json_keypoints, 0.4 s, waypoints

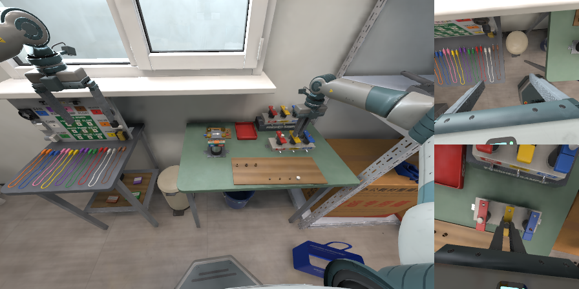R 659 -496 102, 0 0 -100, 0 -100 0, 15. L 625 395 293, 0 0 -100, 0 -100 0, 128. Base. Camera 135 -9 598, 70 -9 -71, -12 -99 0
{"right": {"points": [658.3, -496.3, 222.4, 658.7, -479.1, 102.4, 658.7, -513.6, 102.4]}, "left": {"points": [624.6, 394.6, 413.2, 624.6, 320.7, 293.2, 624.6, 468.7, 293.3]}, "base": [0.0, 0.0, 0.000]}

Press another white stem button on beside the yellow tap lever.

{"right": {"points": [657.6, -495.3, 201.6, 657.5, -485.1, 81.6, 657.5, -505.5, 81.6]}, "left": {"points": [625.3, 395.3, 412.5, 625.1, 321.3, 292.5, 625.1, 469.3, 292.5]}, "base": [-0.1, 0.0, 0.000]}
